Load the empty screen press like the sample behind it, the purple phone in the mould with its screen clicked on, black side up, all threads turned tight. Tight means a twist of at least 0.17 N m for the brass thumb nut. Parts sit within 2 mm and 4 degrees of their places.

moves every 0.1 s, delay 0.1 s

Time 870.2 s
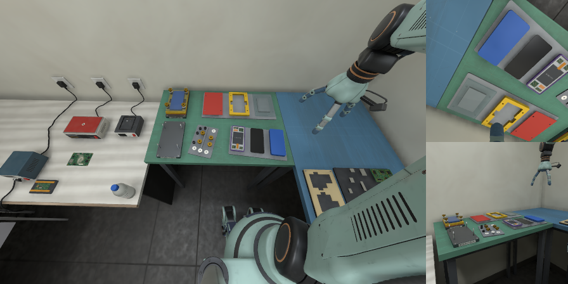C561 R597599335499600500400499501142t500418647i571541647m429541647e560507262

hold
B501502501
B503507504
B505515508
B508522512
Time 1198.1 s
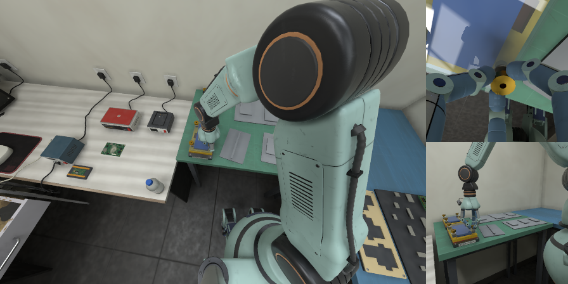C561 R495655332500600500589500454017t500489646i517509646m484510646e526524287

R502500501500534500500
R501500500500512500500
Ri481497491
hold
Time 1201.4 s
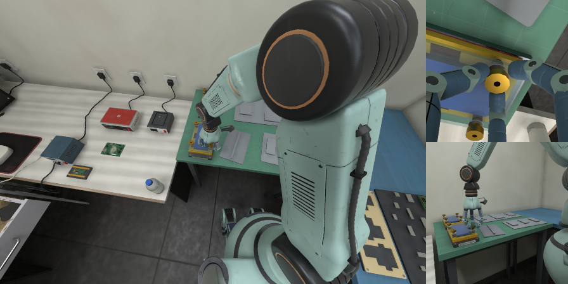C561 R496655331500600500482500402023t500483646i519510646m482511646e527523286

R499501499499488500500t500501500i497499501
Rt500499500m503498500
Ri496498500m499500500
Rt500504498i497498498m503498498
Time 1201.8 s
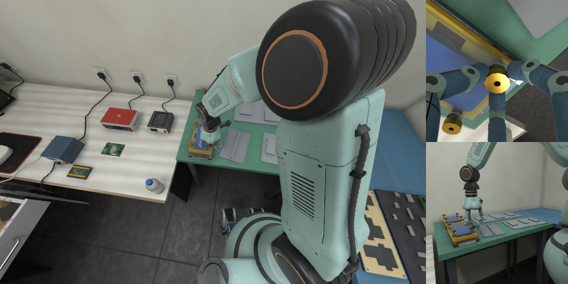C561 R496655331500600499498499400022t500481647i516509647m483509647e527523286

Rt500510496i491495495m509495495
Rt500514494i486492492m515491492
Rt500514494i485492492m515491492
R500499499500503500500
R500499499500515500500
R499500499500529500500
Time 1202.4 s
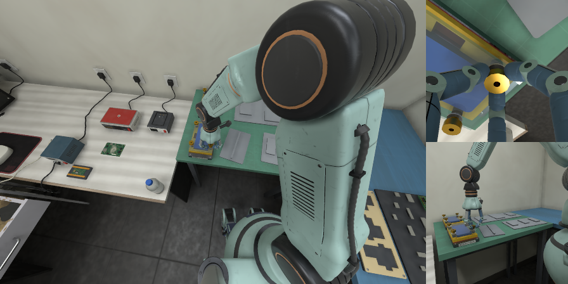C561 R496655331500600499494499400018t500483646i515508646m485509646e527523286

R499500499500543500500
R500499499500553500500
R500500499500557500500
R500500500500559500500
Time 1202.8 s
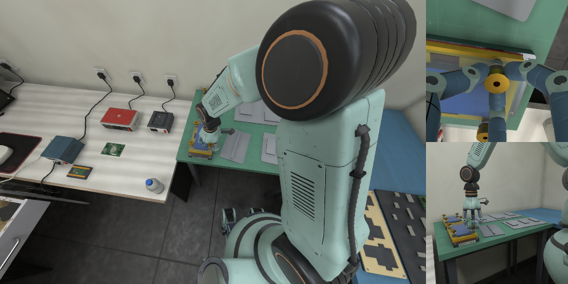C561 R496655331500600500442499419018t500483646i515507646m485509646e527523286

R500499500500558500500i485494492m513490492
R499500500500557500500
R499500500500557500500
R500499500500557500500
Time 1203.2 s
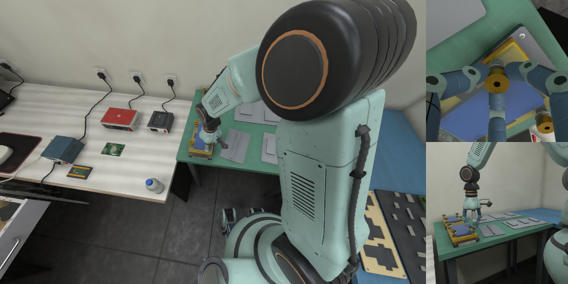C561 R496655331500600500400500493018t500483646i515508646m485509646e527523286

R500500500500558501500
R500500500500558501500
R500499500500557500500
R500500500500557500500t500513494m513489492
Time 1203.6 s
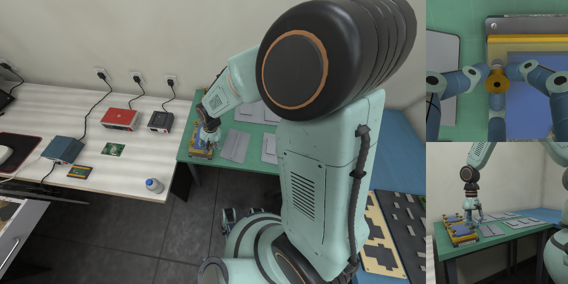C561 R496655331500600500438500579018t500484646i515508646m485509646e527523286

R500500500500558500500
R501499500500558500500
R501500500500558500500
R501500500500558500500
